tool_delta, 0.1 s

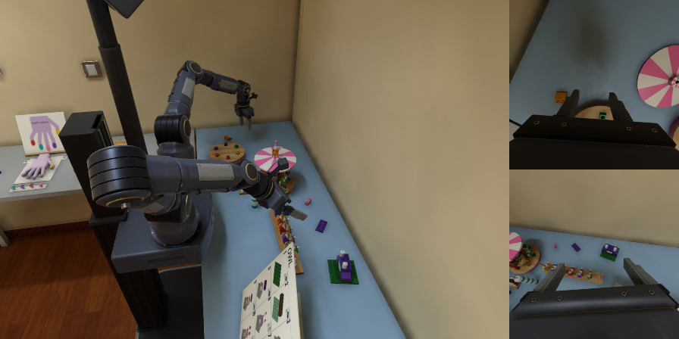R 104 648 680, 64 71 29, 41 0 -91, 110. L -58 875 1540, 5 100 4, 66 -1 -75, 55. Base. Camera 987, -1 61 79, 100 1 0

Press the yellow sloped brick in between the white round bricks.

L476449506501496497500 B500500500
